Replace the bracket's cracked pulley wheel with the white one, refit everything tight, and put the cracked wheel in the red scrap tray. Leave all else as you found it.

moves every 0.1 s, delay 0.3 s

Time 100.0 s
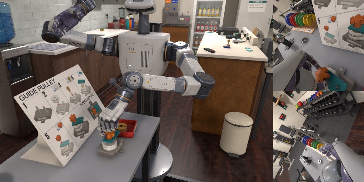C522 R433516468533520408411538477096t515488623i521606624m504606625r487607622l472604602e380537556 L475616423500600499574500567021t523477624i516427625m507456564r490459557l478459552e571582463

L497501502500490500500t502503500i501496500
L499500501500493500500t499511500i500491500m500500502r500500502l500500502
L500497500t496509500i500491500m500500505r500501504l500501503
L501487500t494506500i499497500m500500506
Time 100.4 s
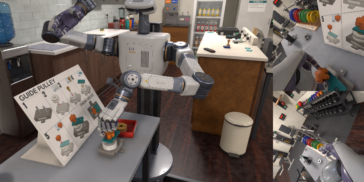C522 R433516468533520408411538477096t515488623i521606624m504606625r487607622l472604602e380537556 L474616423500600500566500575023t522479624i516426625m507456565r490459557l478459552e569582463

L501476500t494501500m500500506r500500505l501501505
L503466504499501500500m500500504
L505462508498503501500m500500503r500499503l500500504
L508467512494507503500r500500502l500500502e516486499
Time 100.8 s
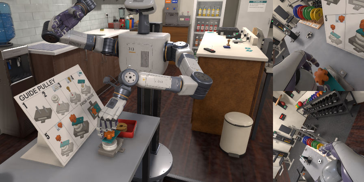C522 R433516468533520408411538477096t515488623i521606624m504606625r487607622l472604602e380537556 L474614424500600500561500579036t519488624i516417625m507457569r490460561l478460554e568582463

L511476514491511505500r500500502
L514483517490512505500
L515484519490512505500
L514485520490512505500
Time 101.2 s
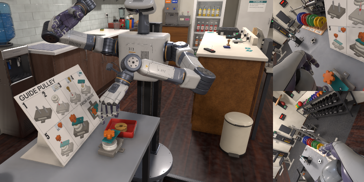C522 R433517468533520408411538476096t515488623i521606624m504606625r487607622l472604602e380538556 L476599426498600496565505576035t516488625i515419625m507457574r490460565l478461559e572576462

L513486518491512505500
L510489513493509504500
L507493509495506503500
L504496505
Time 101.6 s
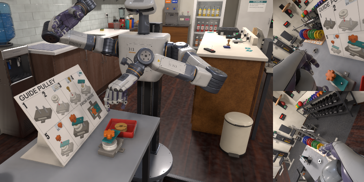C522 R433516468533520408411538476096t515488623i521606624m504606625r487607622l472604602e380538556 L481592434488598481577521561035t516488625i515419625m507457574r490460566l479461559e585576465

L501499501
hold
hold
hold
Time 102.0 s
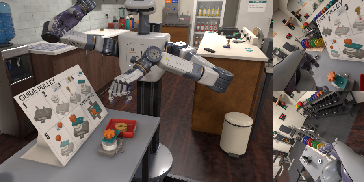C522 R433516468533520408411538476096t515488623i521606624m504606625r487607622l472604602e380538556 L485589438482595475581529551035t516488625i515419625m507457574r490460566l479461559e592577467

hold
hold
hold
hold
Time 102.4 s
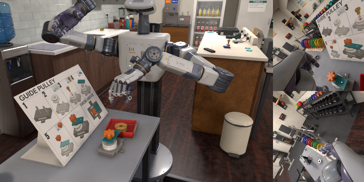C522 R433516468533520408411538477096t515488623i521606624m504606625r487607622l472604602e380538556 L484589438482595475581529551035t516488625i515419625m507457574r490460566l479461559e591577467

hold
hold
hold
hold
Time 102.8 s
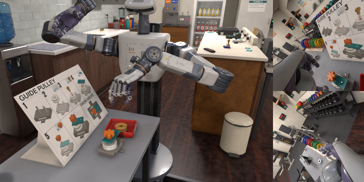C522 R433516468533520408411538477096t515488623i521606624m504606625r487607622l472604602e380538556 L484589438482595475581529552035t516488625i515419625m507457574r490460566l479461559e591577467

hold
hold
hold
hold
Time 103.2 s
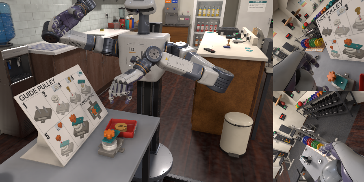C522 R433516468533520408411538477096t515488623i521606624m504606625r487607622l472604602e380538556 L484589438482595475581529552035t516488625i515419625m507457574r490460566l479461559e591577467

done
